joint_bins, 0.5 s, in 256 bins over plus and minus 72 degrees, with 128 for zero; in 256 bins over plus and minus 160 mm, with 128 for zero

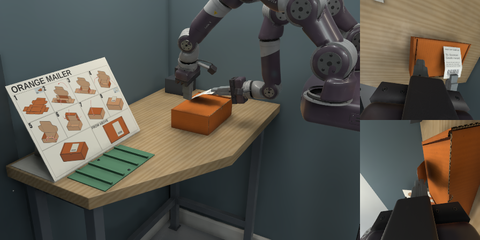R joints -37 47 36 106 35 -85 95, 497 -20 127, 98 2 -20, -20 0 -98, 0. L joints -2 35 24 78 25 36 -19, 548 115 139, 14 -26 -96, -4 -97 25, 0. Torso joints 788. Base. Camera -65 1253 582, 45 -80 -39, -87 -50 1

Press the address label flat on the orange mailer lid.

126 138 131 121 130 124 131 0 109 146 118 111 120 130 157 0 128 128 128 128
